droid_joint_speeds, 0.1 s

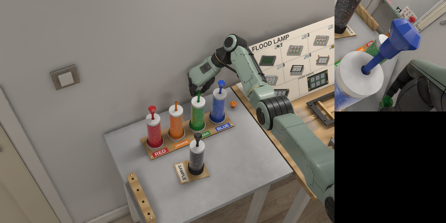R joints -3 66 29 41 -91 -101, 802 178 103, 18 8 -98, -22 97 4, 12, tips 19 33 149, 21 75 150, 8 53 76, -13 51 68. Torso joints 573. Camera -217 495 1339, 60 -11 -79, -21 -98 -2

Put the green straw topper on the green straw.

[0.00, 0.00, 0.00, 0.00, 0.00, 0.00, 1.00, 0.000, 0.000, 0.000, 0.000, 0.000, 0.000, 0.000, 0.000, 0.000, 0.000, 0.000, 0.000, 0.073]
